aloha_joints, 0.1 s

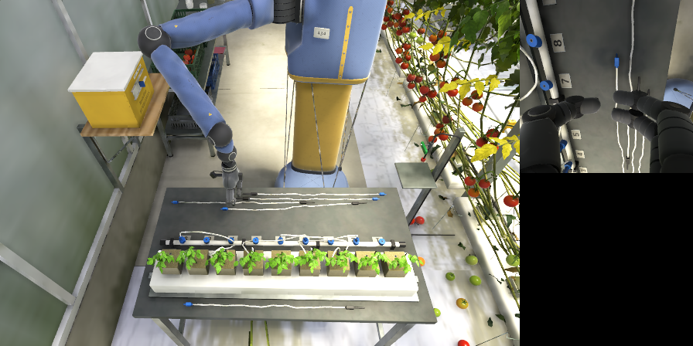R joints 94 53 -123 107 -55 -9 -40, 710 -365 899, 11 4 -99, -99 -1 -11, 17, tips 0 -21 158, 15 19 160, -15 19 160. Torso joints 857. Base. Camera 1507 -83 2056, -63 -13 -77, -15 99 -4
[1.645, 0.923, -2.146, 1.862, -0.963, -0.164, -0.698, 0.11, 0.000, -0.021, 0.158, 0.015, 0.019, 0.160, -0.015, 0.019, 0.160, 0.857, 0.000, 0.000, 0.000]

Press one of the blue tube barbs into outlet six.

[1.621, 0.916, -2.157, 1.791, -1.007, -0.101, -0.813, 0.11, 0.000, -0.021, 0.159, 0.015, 0.019, 0.160, -0.015, 0.019, 0.160, 0.857, 0.000, 0.000, 0.000]
